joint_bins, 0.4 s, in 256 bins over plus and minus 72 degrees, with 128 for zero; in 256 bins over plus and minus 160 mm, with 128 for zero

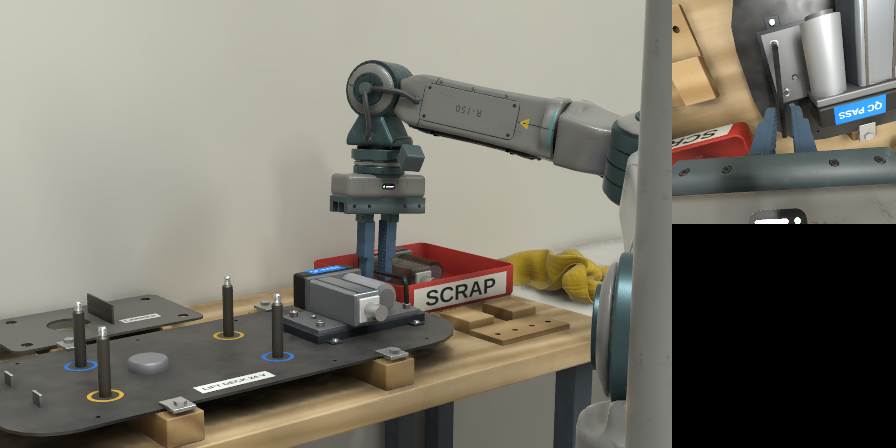R joints 48 79 97 77 106 -101 -147, 635 -91 879, -7 8 -99, 3 100 8, 15. Torso joints 409. Camera -495 608 1192, 85 -49 -19, -49 -87 0

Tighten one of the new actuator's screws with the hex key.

127 126 125 129 125 128 132 1 128
